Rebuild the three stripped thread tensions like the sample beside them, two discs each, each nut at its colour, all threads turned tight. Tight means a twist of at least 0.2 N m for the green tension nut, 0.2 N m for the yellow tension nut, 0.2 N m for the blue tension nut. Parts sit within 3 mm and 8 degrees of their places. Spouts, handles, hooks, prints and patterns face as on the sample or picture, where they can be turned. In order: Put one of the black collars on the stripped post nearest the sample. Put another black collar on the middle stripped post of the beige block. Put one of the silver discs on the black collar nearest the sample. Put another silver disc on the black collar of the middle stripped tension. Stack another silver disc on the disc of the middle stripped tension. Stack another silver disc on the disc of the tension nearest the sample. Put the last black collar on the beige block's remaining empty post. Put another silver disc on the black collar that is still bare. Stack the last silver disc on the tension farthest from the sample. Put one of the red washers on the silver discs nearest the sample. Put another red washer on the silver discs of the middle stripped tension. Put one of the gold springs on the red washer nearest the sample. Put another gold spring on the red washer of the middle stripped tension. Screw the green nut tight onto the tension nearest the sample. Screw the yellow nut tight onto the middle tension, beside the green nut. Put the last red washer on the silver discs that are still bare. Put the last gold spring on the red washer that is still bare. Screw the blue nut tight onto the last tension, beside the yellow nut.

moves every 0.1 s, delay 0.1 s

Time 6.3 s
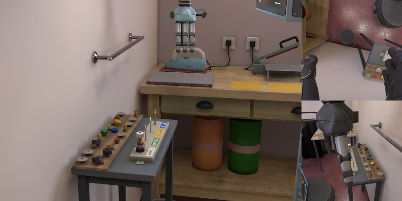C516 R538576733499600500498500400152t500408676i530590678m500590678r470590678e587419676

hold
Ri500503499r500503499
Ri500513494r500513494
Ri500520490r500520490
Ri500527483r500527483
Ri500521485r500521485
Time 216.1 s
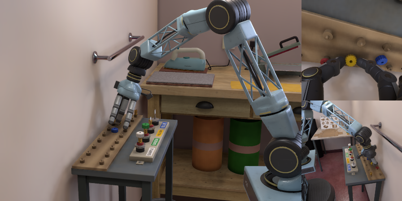C516 R465645669464593491504491400022t500474676i530620661m500520678r470620661e563531601

R500491500t500510497i500492506r500492506
R504481496499501498500t500509497i500492505m500488496r500492506
R512470489498503495500t500506498i500492505m500492497r500492505
R519468483498504492500t500505499i500492505m500494498r500492505
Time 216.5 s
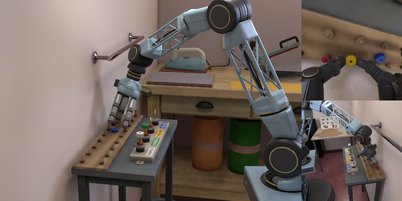C516 R466640668466593490503490401022t500474676i530609668m500520678r470610668e566529599

R524471479498506490500i500492504m500492497
R527478477497506488500t500506498i500492504m500490497r500494503
R528482475497507487500t500508497i500493504m500489496
R528486476498507487500t500509497i500495503m500487496r500495502
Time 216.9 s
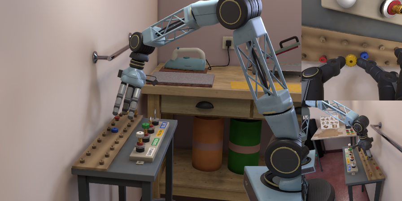C516 R476629659478597489494487401023t500474676i530600673m500520678r470602673e572525591

R528489475498507487500t500509497i500496502m500486495r500495502
R528490475498506486500t500509497m500485495r500495502
R528492475499507486500
R527494476499507487500
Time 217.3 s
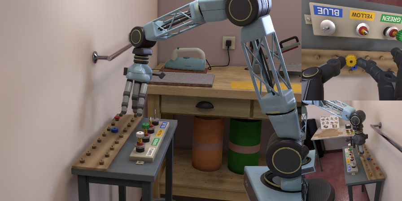C516 R488625649494599488482487402022t500475676i530595676m500520678r470596675e578522586

R525497479499506489500
R519500484499504491500
R512503489499503493500
R506503494
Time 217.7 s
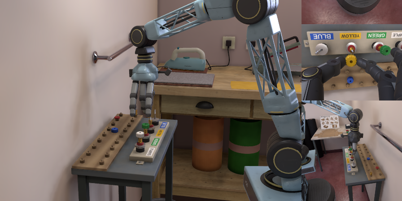C516 R497624641506599488473490404022t500475676i530595676m500520678r470595676e581521584

R503502497t500507498i500499500m500490496r500499501
R502500499500500499500t500504499i500501500m500493498r500501500
R500500500i500504498r500504498
Ri500505498r500505498
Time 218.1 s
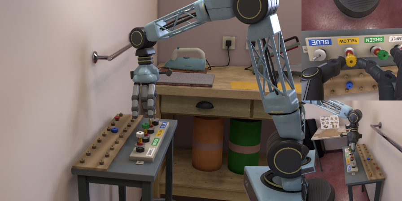C516 R498624640509599487472490404023t500475676i530596676m500521678r470596676e581521583

R500500500i500505498r500505498
hold
R500501500
R500503500i500501499r500501499
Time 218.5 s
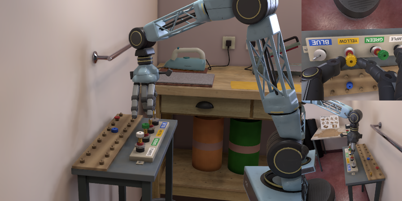C516 R498625640509599487472490404023t500475676i530601673m500521678r470601674e580521583

R500505500
R500506500
R500505500
R500504500
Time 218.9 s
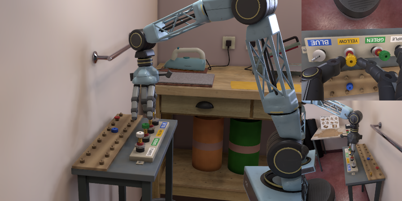C516 R498627640509599487472490405023t500475676i530602673m500521678r470602673e580521584

R500503500
R500504500
hold
hold
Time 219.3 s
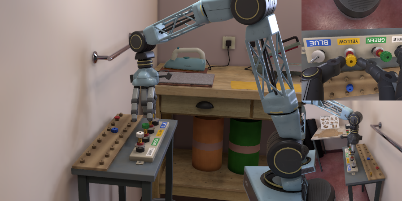C516 R498628640509599487472490405023t500475676i530602673m500521678r470602673e579521584

hold
R500501500
R500503500
R500503500
R500502500500501500500
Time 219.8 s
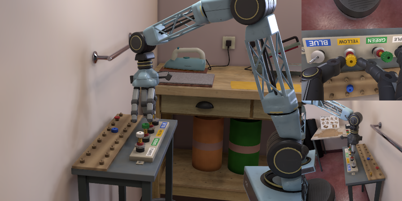C516 R498629640509599487472490404023t500475676i530602673m500521678r470602673e579521584

R501501500500508500500
R501501500500516500500
R501500501500524500500
R501501501500529500500t500505498i500498501m500490496r500498501
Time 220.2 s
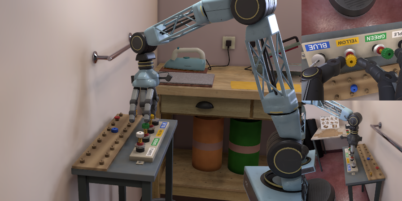C516 R498629640506599486454490412023t500475676i530602673m500521678r470602673e580521584

R501501501500532501500t500506498i500496502m500488496r500496502
R501500501500531501500t500507498i500495503m500487496r500495503
R501500500500525500500t500508498i500495502m500486495r500495502
R501500500500518500500t500509497m500484494
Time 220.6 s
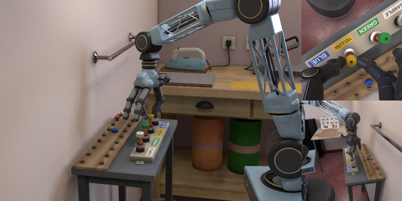C516 R498629641500599485422490438022t500475675i530597675m500521678r470597675e582520583

R501500500500510500500i500498501r500498501
hold
Rt500508498m500486495r500499501
R500500500t500507498i500499500m500487495
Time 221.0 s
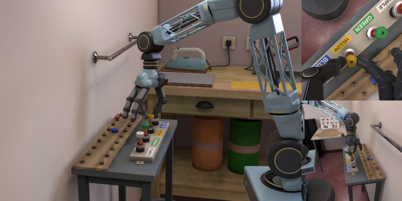C516 R499629641498599485417490445022t500475675i530594676m500521678r470595677e583520583

Rt500504499m500492497
Rt500502500m500496499
R500500500500499500500t500501500i500501500m500499500r500501500
R500500500500498500500t500499500m500500499
Rm500500499
R500501500499498500500t500499500m500501500
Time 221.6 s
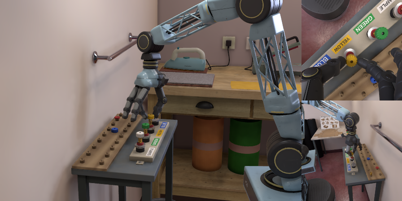C516 R499629641499599485418490444026t500474676i530595676m500523678r470596676e583520583

R500500500499498500500t500499499
R500501498503498500500t500495499m500504500
R500502494510499500500t500496500
R500502489512500500500i500507497m500504500r500506496
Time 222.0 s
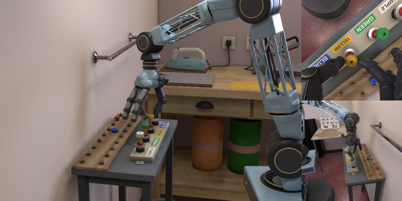C516 R499630640499599489419493442032t500471675i530595676m500526678r470596676e585520581

R500501485510500500500i500517491r500514492
R498501483507500500500i500517490r500516490
R494501479t500502500i500513491r500515491
R487500482501501500500
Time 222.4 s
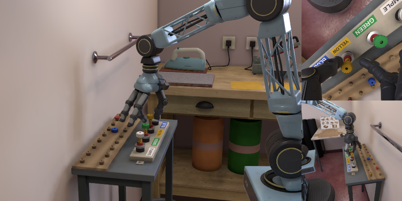C516 R498630634499600500419499441038t500466676i530613666m500528678r470613667e590518578

R480500487
R475500497t500507499
R473500508
R478500521500499501500t500507499e474506502
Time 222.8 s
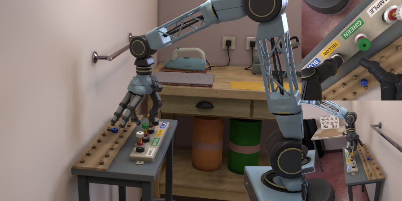C516 R490630630499600500418500443031t500473675i530616664m500528678r470617664e584520578

R489502527t500501500e479506504
R502501525500500500500t500497501
R512501522t500495501
R519501515500501500500t500493502
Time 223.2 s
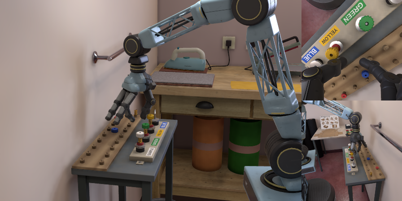C516 R488630640500600500418500443027t500478674i530616664m500528678r470617664e579521580

R524501506t500491502
R523500496499502500500t500490502
R521500486t500492501
R512500481500502500500
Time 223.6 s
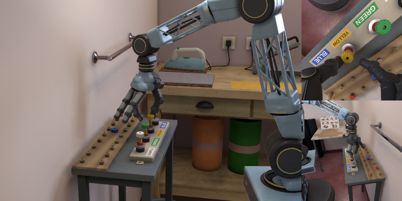C516 R497631640499600500417499445038t500467676i530616664m500528678r470617664e586519579

R503500479500502500500
R493500480500502500500t500501500
R485500483500502500500t500502500
R479500491t500505500
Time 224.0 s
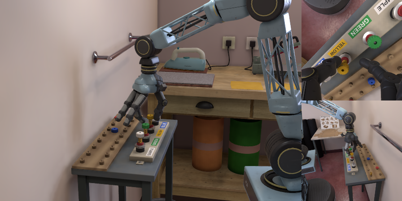C516 R496631632499600500415500447042t500463677i530616664m500528678r470617664e589519577

R474500500500501500500t500508499
R475500513500501500500t500510498
R479500526500500501500t500511498
R493502530499500500500
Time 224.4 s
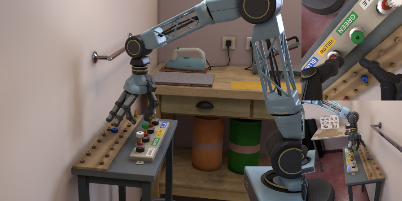C516 R487630634500600500413500450029t500475674i530616664m500528678r470617664e580521578

R506501527
R515501520500501501500t500495501
R522501512t500493502
R524501502500502500500t500492502
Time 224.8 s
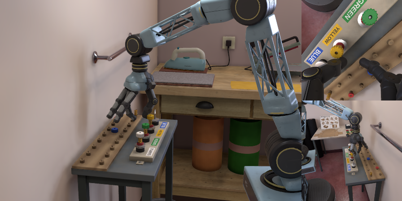C516 R491631642499600500413499451028t500476674i530616664m500528678r470617664e580521580

R522501492t500492502
R516501483500502500500t500494501
R509500479500502500500
R499500479500503500500
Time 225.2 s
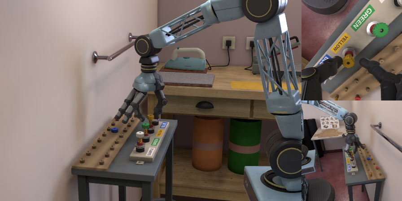C516 R498631637499600500412499453038t500466677i530616664m500528678r470617664e588519578

R490500481t500502499
R482499487500502500500t500503499
R476500495500502500500t500505499
R475500506500502500500t500508499
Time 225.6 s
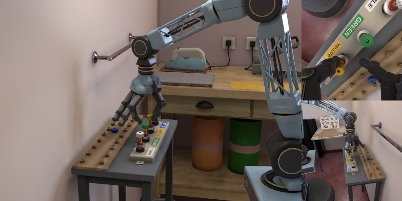C516 R493631631500600500410500457042t500462677i530616664m500528678r470617664e586519577

R477500518t500511498
R486500529500500501500t500508498
R499502530
R510501524500501501500t500497501
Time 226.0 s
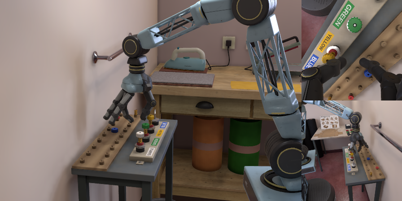C516 R487631638500600500409500459027t500477673i530616664m500528678r470617664e578521580

R518501517500501500500t500495502
R523501508500501500500t500493503
R525501498500501500500t500491503
R521501488500502500500t500490503
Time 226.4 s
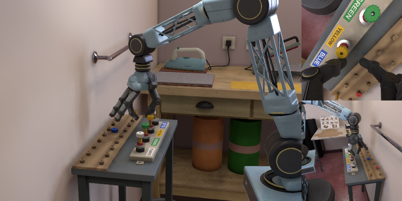C516 R494631643499600500408500460032t500473675i530616664m500528678r470617664e582520580

R514501480
R504500478500502500500t500498500
R495500479
R487500483499501500500t500502499
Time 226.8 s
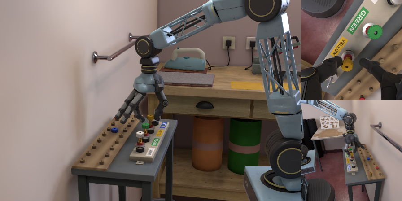C516 R497631635499600500407499462039t500465677i530616664m500528678r470617664e588519578

R480500490499501500500t500503499
R477500500500501500500t500506499
R476500511500501500500t500508499
R481500522t500509498
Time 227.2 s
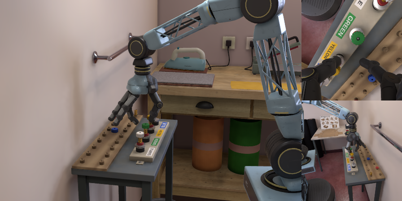C516 R489631631500600500406500465037t500468676i530616664m500528678r470617664e582520578

R491501531500499500500t500505499
R505501528500500500500
R514501522t500496501
R521501514t500494502
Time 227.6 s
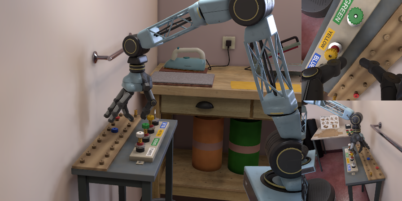C516 R488631642500600500406500466027t500478674i530616664m500528678r470617664e577522581

R524501504t500492502
R523501496t500491502
R518501489t500491502
R513500489
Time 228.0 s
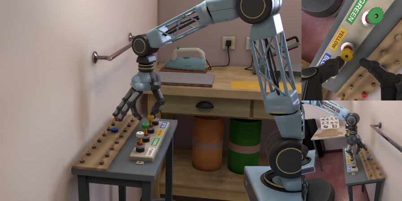C516 R496631641499600500406499465036t500468676i530616664m500528678r470617664e584520580

R509500495
R506499500t500501500i500502499r500501498
R503500501t500502500i500505496r500505496
Rt500503500i500506495
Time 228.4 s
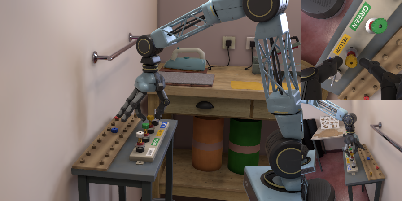C516 R499631640500600500406500465037t500468676i530619662m500528678r470616665e587519579

Ri500505496r500505496
Ri500504497r500505496
Rr500504496
R499501498
R497501495r500504496
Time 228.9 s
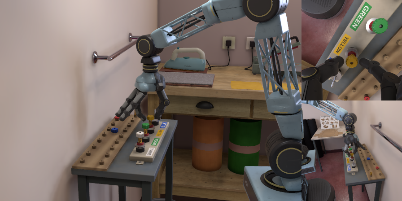C516 R499631640500600500406500465035t500470676i530624657m500528678r470621660e587519579

R496501490r500503497
R496500486
R493500484
R487500484r500503497
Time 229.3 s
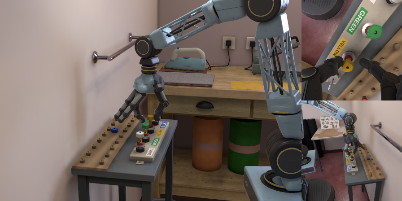C516 R497631635500600500406500465037t500468677i530624657m500528678r470620661e588519578

R480500489t500503499
R476499496r500503497
R476500507t500506498r500503497
R479499518t500507498r500503497
